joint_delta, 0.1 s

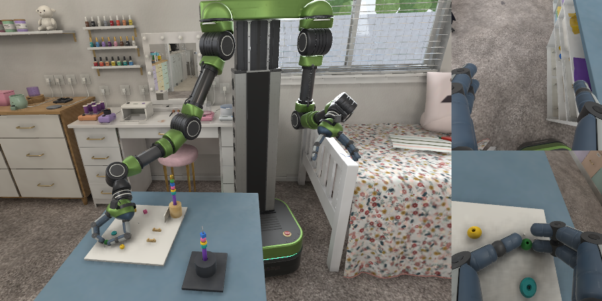R joints 50 29 52 51 -69 15, 615 -664 737, 71 -40 -57, -26 -91 31, 11, tips 0 -15 129, 12 13 131, -12 13 131. L joints 4 -12 134 51 -85 70, 509 141 920, 75 -13 -64, -18 -98 0, 126, tips 0 75 145, 12 -74 147, -12 -74 147. Torso joints 546. Camera 1308 -350 1333, -91 11 -40, 13 99 -3

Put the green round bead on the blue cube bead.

R500501498500500499491t500505500i500495500m500495500
